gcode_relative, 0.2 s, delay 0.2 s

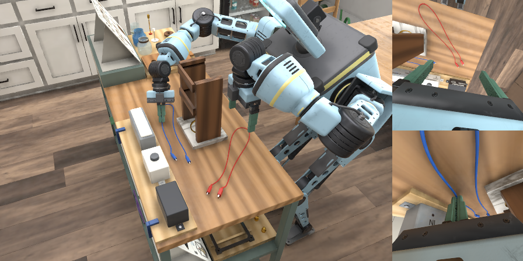R 634 -212 24, 19 47 -86, -93 37 0, 2. L 481 170 281, 0 0 -100, 0 100 0, 110. Base. Camera 880 822 906, -27 -69 -67, -93 38 -2

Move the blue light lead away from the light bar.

T1 G91 G1 X-6.6 Y-36.2 Z0.3 A-1.2 B0.5 C-0.1 S0.3
